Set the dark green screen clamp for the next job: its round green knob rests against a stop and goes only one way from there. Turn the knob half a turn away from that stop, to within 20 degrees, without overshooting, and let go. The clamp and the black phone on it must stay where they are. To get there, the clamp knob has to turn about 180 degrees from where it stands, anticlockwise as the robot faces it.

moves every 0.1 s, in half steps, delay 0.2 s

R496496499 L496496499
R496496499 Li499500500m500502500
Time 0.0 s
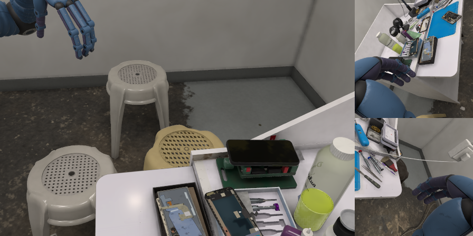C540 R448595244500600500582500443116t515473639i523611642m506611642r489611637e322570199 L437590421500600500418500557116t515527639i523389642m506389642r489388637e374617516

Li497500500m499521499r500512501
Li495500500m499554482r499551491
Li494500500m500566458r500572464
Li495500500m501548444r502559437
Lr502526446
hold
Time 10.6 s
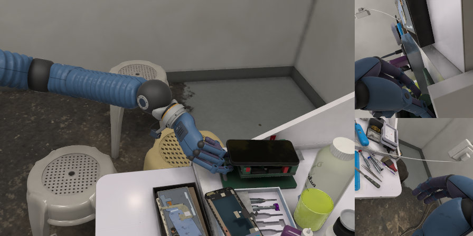C540 R448595244500600500582500443116t515473639i523611642m506611642r489611637e321570199 L536646389588547501500500600020t516484645i515434642m507463576r491469570e395649483

L498496493539500503500
L498496493538500505500
L496496492538500505500e537478473
L498494493538500505500
L498496493537500505500
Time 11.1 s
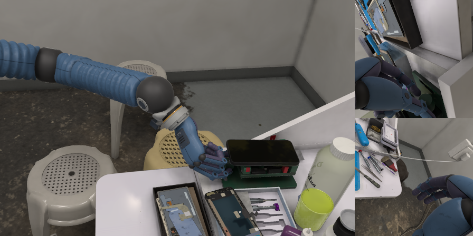C540 R448595244500600500582500443116t515473639i523611642m506611642r489611637e321570199 L536646389586547517500465594020t516484645i515434642m507463576r491469570e404639481

L498496495530500505500
L498496495520500503500
hold
hold
hold
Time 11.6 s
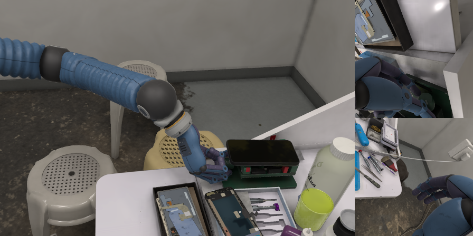C540 R448595244500600500582500443116t515473639i523611642m506611642r489611637e321570199 L536646388585545526501448585020t516484645i515434642m507463576r491469570e410636477

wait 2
L496498501t499497500i500503500m500502505
Lt499493500i500507500
L497498501t499490500i500510500
Lt499494500i500505500m500502503
Lt498499500i500502499
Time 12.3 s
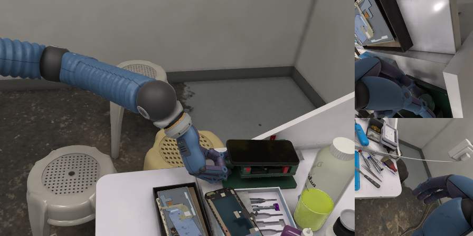C540 R448595244500600500582500443116t515473639i523611642m506611642r489611637e321570199 L536647388585545526501448585014t517480645i515440643m506464578r491469570e410636477

Lt499496500i501505497m500502501r500499499
L497496501498500499500t499491500i501509496m500501497r500500496
L497496501496500499500t500488501i501510497m500500496r500500496
L497494503490500498500t500488501i501510497m501500496r500500496
L497494503482500498500t500488500i501512496m501500496r500499496
L496496505471500498500
L497496508463500495500t500489500i502513496m500500496r500499497
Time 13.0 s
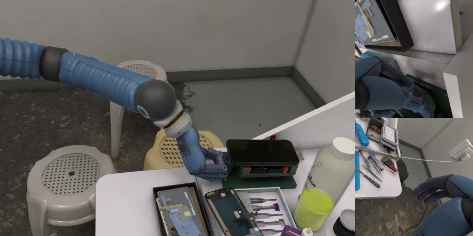C540 R448595244500600500582500443116t515473639i523611642m506611642r489611637e321570199 L536647388586546523501454589009t516476645i515442642m506463575r491468565e408637479

L497498508460500494500t500488500i502512496r500499497
L497498508460500494500m500500496r500499497e465540509
L497500508459500496500e467544503
L498500506459500496500m501500496r500499498e468544501
L498502506460500494500
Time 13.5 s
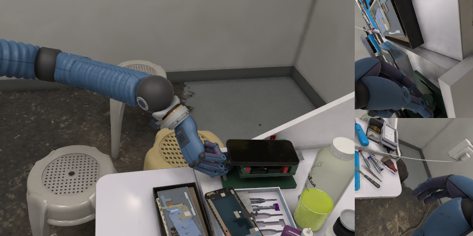C540 R448595244500600500582500443116t515473639i523611642m506611642r489611637e321570199 L535646389587548506500488599010t515477645i516443642m506463573r491467560e399644483

L498502506460500494500t502487500r500498498
L496502505459500496500
L497504503461500497500
L499504504462500495500e471550481
L497504503462500495500
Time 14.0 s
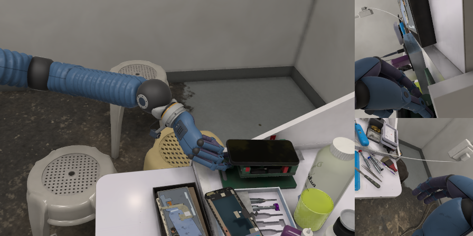C540 R448595244500600500582500443116t515473639i523611642m506611642r489611637e322570199 L535646390589545491500520598010t515478645i516443642m506463572r491464558e391653484

L499504504465500496500
L499504502472500496500
hold
L499502497494498498500
hold
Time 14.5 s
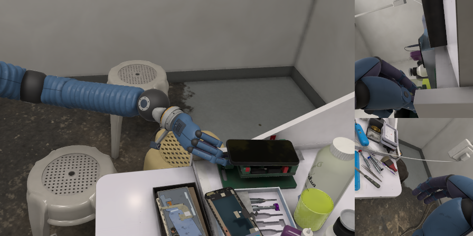C540 R448595244500600500582500443116t515473639i523611642m506611642r489611637e322570199 L535646391590537478501548588010t515478645i516443642m507463572r491464557e385664479

L499500497500500500500
hold
hold
Lt501493500i500506498m500500498
Lt499500500i500501500m500500499
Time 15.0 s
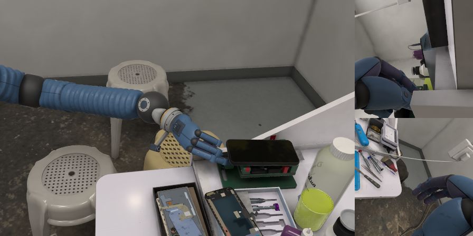C540 R448595244500600500582500443116t515473639i523611642m506611642r489611637e322570199 L535646391591536478501549587010t515478645i516443642m507463572r491464557e384664479

Lt500501500i500499500m500500499
L499498497502500501500
L499496497510500502500t500501500i500499500m500500499
L497492497520500503500t500501500
L498490495531500503500t500504500i501497500
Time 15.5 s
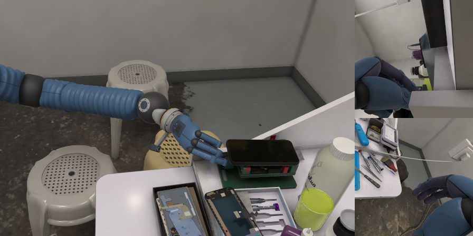C540 R448595244500600500582500443116t515473639i523611642m506611642r489611637e322570199 L536647390590538480501544590013t516480645i515440642m506463572r491464557e385663480

L496490492537500503500t500503500i501497499
L497492490541500504500t499502500
L498492493540500506500i500498500m500500501r500501501
L498492493540500506500
L498492493538500505500t499499500
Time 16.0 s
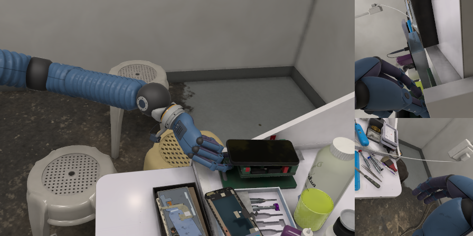C540 R448595244500600500582500443116t515473639i523611642m506611642r489611637e321570199 L536647390589545493500515599018t516483645i516437641m506463572r491465558e393649485

L498494493538500505500m501501501r500500502
L498494493540500506500e538470484
L496494492541500504500i499499500m500500502r500502504
L496494492541500504500m500500503r500502505
L498496493538500505500r500502506
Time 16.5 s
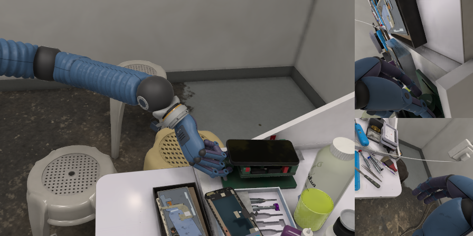C540 R448595244500600500582500443116t515473639i523611642m506611642r489611637e321570199 L536646389587548511500479598018t516483645i516436642m506463573r491466561e402639484

L498496493538500505500
L498496495533500503500i500499500m500500502r500501504
L498494495526500503500m500500502
L497496497514500503500r500500502
Lm500500502r500500502
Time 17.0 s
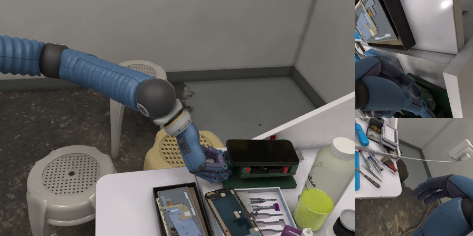C540 R448595244500600500582500443116t515473639i523611642m506611642r489611637e321570199 L536646388585545525501450586019t516483645i515434642m506463575r491468568e410634478

hold
L498494499500500500500t499500499
Lm500501502
L498496499t499498500i500503500m500503505
L497498501t499495500i500506500
L497498501i500509500
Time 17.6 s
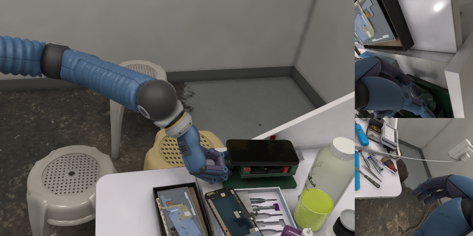C540 R448595244500600500582500443116t515473639i523611642m506611642r489611637e321570199 L536646388585545526501448585018t516482644i515435642m506463577r491468570e410634477

L497498501t499499500i500505500
Lt499501500i500502500
L497498501t499494500i500504498m501501501r500500499
Lt500487501i501509497m501501497r500500496
Lt500483500i502512495m501500496
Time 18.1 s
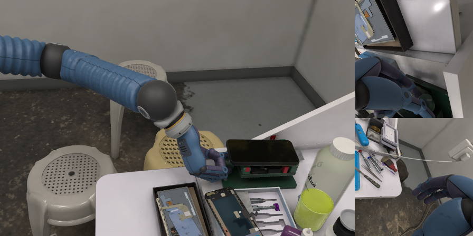C540 R448595244500600500582500443116t515473639i523611642m506611642r489611637e321570199 L536647388585545526501448585014t516482644i515441642m506465579r491468570e410634478

L497496501494500500500m500500496r500500496
L497496503484500498500t499487500i501512496m500500496r500499496
L496496505476500496500m500500496
L496496505468500495500t501487500m501500496r500499497
L498496506462500495500t501488500r500499497e469528516
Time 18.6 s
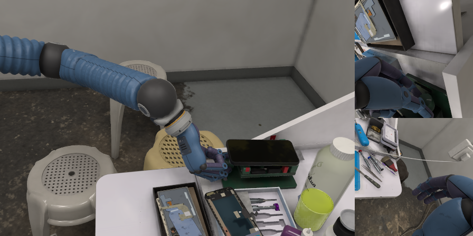C540 R448595244500600500582500443116t515473639i523611642m506611642r489611637e322570199 L536647389586547520501459591010t515477645i515441642m506464575r491467563e408635480

L497498508459500496500
L495498507461500497500m500500496r500499497
L496500505462500495500
L498500506460500494500r500498498
L496500505460500494500
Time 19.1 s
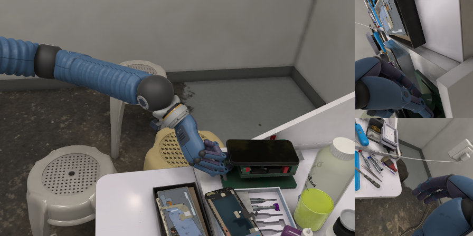C540 R448595244500600500582500443116t515473639i523611642m506611642r489611637e321570199 L536646389588548503500493600010t515478645i515442642m506463574r491466559e399641485

L496500505460500494500e468548495
L497502503459500496500t502487500m501500496
L497502503461500497500
L496502505462500495500
L499502504463500495500
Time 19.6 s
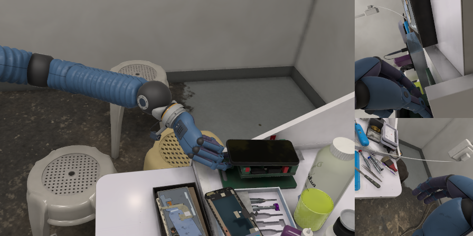C540 R448595244500600500582500443116t515473639i523611642m506611642r489611637e321570199 L535646390589543487501529596010t515478645i515442642m507463573r491464558e391650486

L499502504470498495500
L497502501480498497500
L497500501490498498500
L498500499
hold
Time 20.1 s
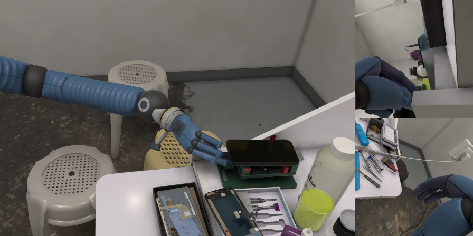C540 R448595244500600500582500443116t515473639i523611642m506611642r489611637e321570199 L535647390590538480501546589010t516477645i515442642m507463572r491464558e386659483

hold
Lt500494500i501506498m500500498
Lt500501500i500501500m500500499
Li500499500m500500499
L496496499t500501500m500500499
L487490502504500501500
L473482503508500501500t500501500i500499500
L456472505513500500500t499505500i500496500m501500500r500500501
L442468507515500501500t499509500i500491500m500500502r500502506
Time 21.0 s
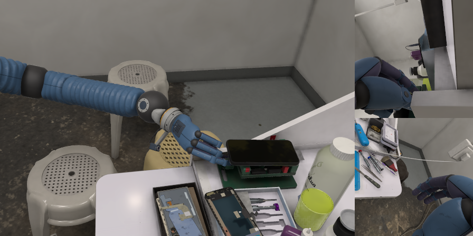C540 R448595244500600500582500443116t515473639i523611642m506611642r489611637e322570199 L534646391590538480500545589013t516479645i515439642m506463572r491464558e385656486

L438464507515500501500t499511499i500489500m500500503r500502506e477488528
L439466505514500503500t499512499i501488500r500502507e476500519
L439464504514500503500t499507499i500493500m500500503r500502506e477500517
L439464504513500500500r500502505e479500516
L446468502511500500500i500499500m500502505r500501503e483498513
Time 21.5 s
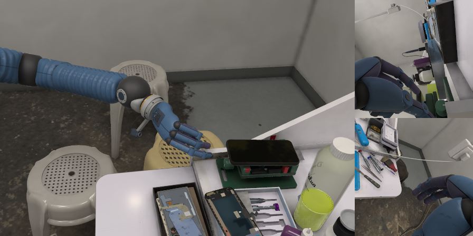C540 R448595244500600500582500443116t515473639i523611642m506611642r489611637e321570199 L520639393590542485500533594034t516493644i515425642m506463575r491467566e379653494

L460476500508500501500e488498509
L477482498m500501502r500500501e497498503
Lm500501501e502500501
hold
hold
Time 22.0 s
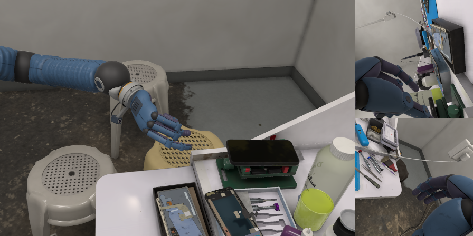C540 R448595244500600500582500443116t515473639i523611642m506611642r489611637e322570199 L510634393590543489500526596036t515495644i515423642m506465579r491469570e375653497

hold
hold
hold
hold
hold
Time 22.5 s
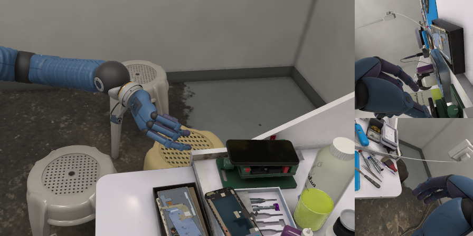C540 R448595244500600500582500443116t515473639i523611642m506611642r489611637e322570199 L510634393590543488500526596036t515495644i515423642m506465579r491469570e375653497

hold
hold
hold
hold
hold
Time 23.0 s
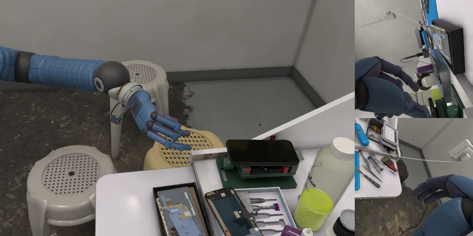C540 R448595244500600500582500443116t515473639i523611642m506611642r489611637e322570199 L510634393590543488500526596036t515495644i515423642m506465579r491469570e375653497

done
